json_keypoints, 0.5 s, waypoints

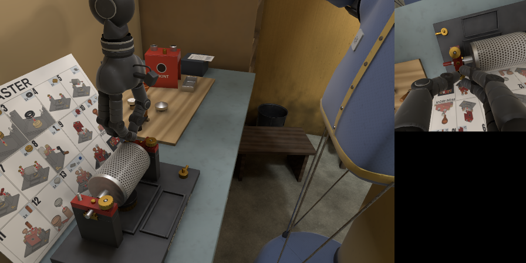R 657 182 952, 0 -1 -100, 36 93 -1, 0, tips 0 -12 174, 15 7 177, -15 12 177. Camera 420 673 1293, 13 -83 -55, -98 -18 3
{"arm": {"points": [656.6, 183.3, 1071.9, 653.1, 173.0, 951.9, 660.4, 191.6, 951.8], "thumb": [0.0, -11.6, 173.9], "index": [15.2, 6.8, 176.9], "middle": [-15.2, 12.4, 177.1]}}

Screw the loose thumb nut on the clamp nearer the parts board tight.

{"arm": {"points": [654.4, 183.4, 1068.7, 646.5, 178.1, 948.6, 663.6, 188.4, 948.7], "thumb": [0.0, -0.5, 168.9], "index": [15.2, -4.0, 171.4], "middle": [-15.2, 1.7, 172.1]}}
